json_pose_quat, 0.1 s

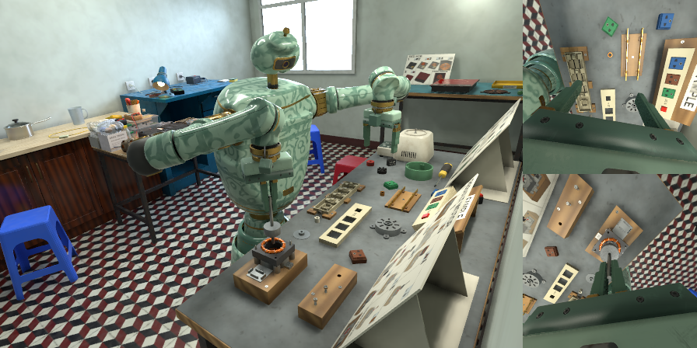R 436 -347 205, 0 -1 -100, -51 -86 0, 7. L 429 172 205, 0 1 -100, 99 -13 0, 96. Base. Camera 954 -807 581, -70 60 -39, 67 73 -8
{"right": {"position": [0.436, -0.347, 0.205], "rotation": [0.003, 0.965, -0.262, 0.003], "gripper": 0.007}, "left": {"position": [0.429, 0.172, 0.205], "rotation": [0.002, -0.751, -0.660, -0.002], "gripper": 0.096}, "base": [0.000, 0.000, 0.000]}

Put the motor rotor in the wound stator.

{"right": {"position": [0.435, -0.348, 0.198], "rotation": [0.004, 0.965, -0.262, 0.002], "gripper": 0.000}, "left": {"position": [0.430, 0.172, 0.205]}}
